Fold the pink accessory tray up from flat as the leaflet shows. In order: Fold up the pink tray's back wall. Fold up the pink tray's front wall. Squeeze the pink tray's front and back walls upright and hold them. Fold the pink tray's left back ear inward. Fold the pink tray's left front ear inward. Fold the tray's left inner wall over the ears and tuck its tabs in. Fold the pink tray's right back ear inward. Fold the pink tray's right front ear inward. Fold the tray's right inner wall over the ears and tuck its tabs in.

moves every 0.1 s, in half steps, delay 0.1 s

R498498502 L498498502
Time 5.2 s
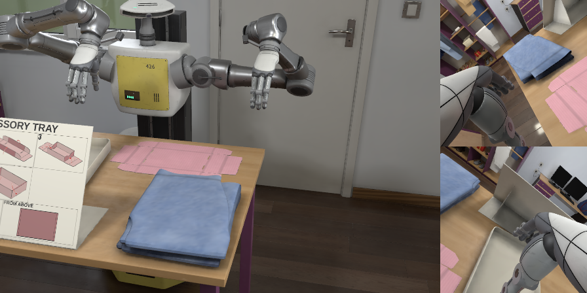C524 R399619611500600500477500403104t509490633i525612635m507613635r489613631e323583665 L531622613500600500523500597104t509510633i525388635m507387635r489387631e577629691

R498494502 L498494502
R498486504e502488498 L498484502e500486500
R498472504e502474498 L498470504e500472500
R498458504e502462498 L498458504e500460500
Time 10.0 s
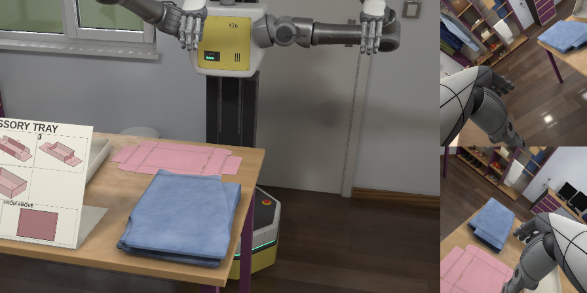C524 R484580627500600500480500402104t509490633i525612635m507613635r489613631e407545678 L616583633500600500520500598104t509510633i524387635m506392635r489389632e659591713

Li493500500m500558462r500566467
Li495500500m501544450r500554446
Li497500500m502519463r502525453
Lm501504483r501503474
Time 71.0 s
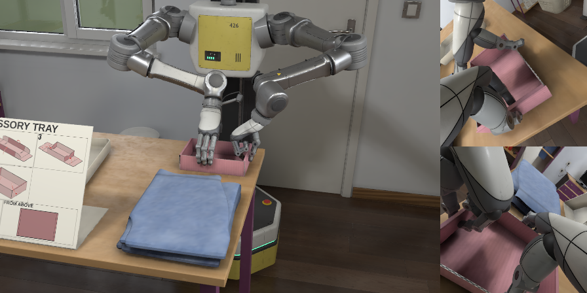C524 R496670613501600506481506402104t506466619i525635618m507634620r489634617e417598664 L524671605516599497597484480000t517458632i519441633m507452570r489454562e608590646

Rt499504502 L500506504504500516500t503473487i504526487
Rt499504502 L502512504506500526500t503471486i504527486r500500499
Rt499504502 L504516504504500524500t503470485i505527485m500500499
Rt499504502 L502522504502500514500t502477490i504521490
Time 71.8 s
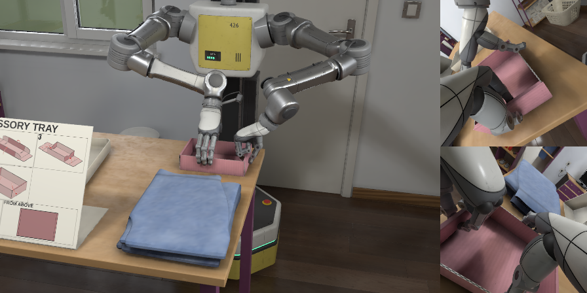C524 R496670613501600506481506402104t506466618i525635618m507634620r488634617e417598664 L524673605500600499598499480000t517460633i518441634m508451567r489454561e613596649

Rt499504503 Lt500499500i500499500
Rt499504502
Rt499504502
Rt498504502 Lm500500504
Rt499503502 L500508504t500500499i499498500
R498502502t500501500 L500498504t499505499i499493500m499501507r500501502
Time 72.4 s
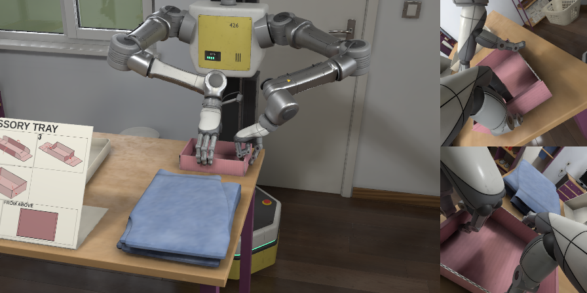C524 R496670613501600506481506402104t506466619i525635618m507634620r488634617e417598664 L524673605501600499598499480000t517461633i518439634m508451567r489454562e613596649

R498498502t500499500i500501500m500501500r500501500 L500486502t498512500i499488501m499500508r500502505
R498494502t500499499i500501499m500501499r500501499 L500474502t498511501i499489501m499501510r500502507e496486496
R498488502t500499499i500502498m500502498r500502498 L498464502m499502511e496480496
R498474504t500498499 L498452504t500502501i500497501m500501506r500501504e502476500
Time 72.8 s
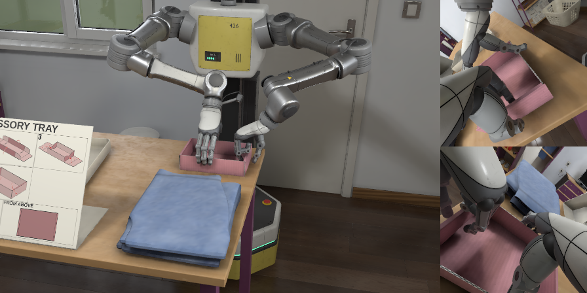C524 R496669612501600505481505402104t506465617i525636617m507635619r488635616e417598664 L524669605501600500598499480017t515473633i517427635m507453579r489456569e613593649

R496458504t500497498i500504497m500505496r500505495 L500442506t500502501i500497501m500500502r500500502e504476502
R490436512500500500500t500496497i500505496m500506494r500508493 L508432510t499505501i500494501e512470506
R482416522i500504496m500505495 L520422516t499508500i500492500r500500501e520462514
R470414540 L534426530t498510500i499490500e534458526
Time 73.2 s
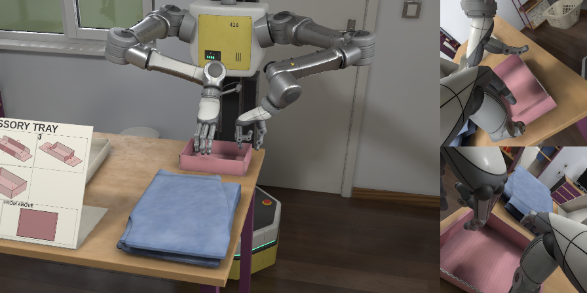C524 R494657614501600505481505402104t506461615i525641613m507641613r488642610e414590665 L526655607500600500598500480025t514478634i517420636m507453581r489456571e617585651

R459424555i500501499m500501499 L544434539t498511500i499489500
R449440569r500500499 L553446545t498511500i499489500
R443458575 L557458549t498511500i500489500
R451476565e446476531 L551472543t498511500i500490500
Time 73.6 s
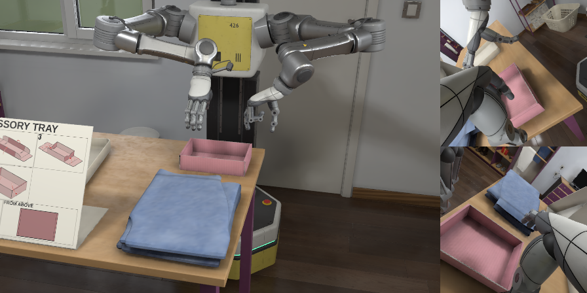C524 R484644627501600504481504402104t506461615i525642612m507642612r488643608e401582671 L537644615500600499598500480046t512492634i516406636m507453581r489457571e628578661

R465488548e462486522 L536484534t498511500i500490500
R480496528e480492512 L520494518t498510499i500490499
Re492496504 Lt499510499i501490499
R496500502 Lt499508499i501492499
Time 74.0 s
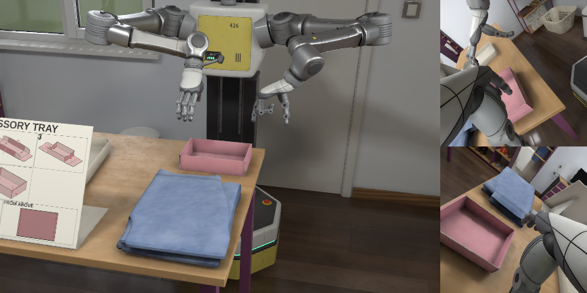C524 R480643634501600505481505402104t506461615i525642612m507642612r488643608e396579674 L542642619500600499598500480067t509505634i516392635m507453581r489457571e633576665

hold
hold
hold
L498498504
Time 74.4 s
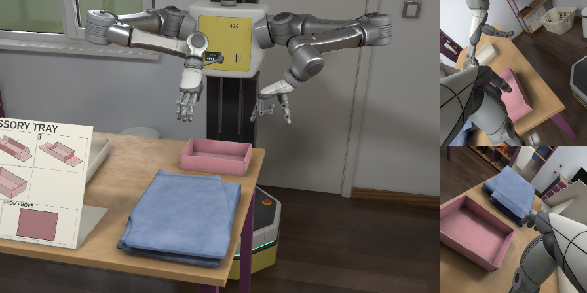C524 R480643634501600505481505402104t506461615i525642612m507642612r488643608e396579674 L542642619500600500598500480073t509510633i517390635m507453581r489457571e633576665

L498498504
hold
hold
hold
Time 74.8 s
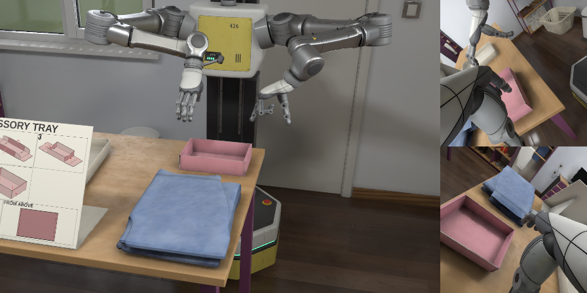C524 R480643634501600505481505402104t506461615i525642612m507642612r488643608e396579674 L542642620500600500598500480073t509510633i517390635m507453581r489457571e633576665

hold
hold
hold
hold
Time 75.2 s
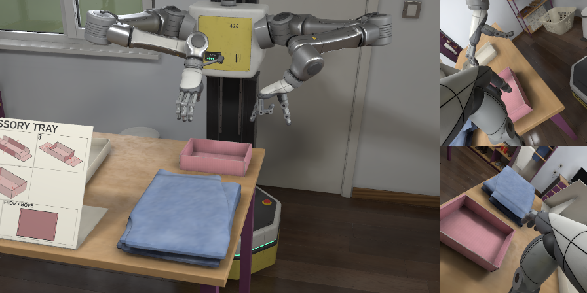C524 R480643634501600505481505402104t506461615i525642612m507642612r488643608e396579674 L542642620500600500598500480073t509510633i517390635m507453581r489457571e633576665

done
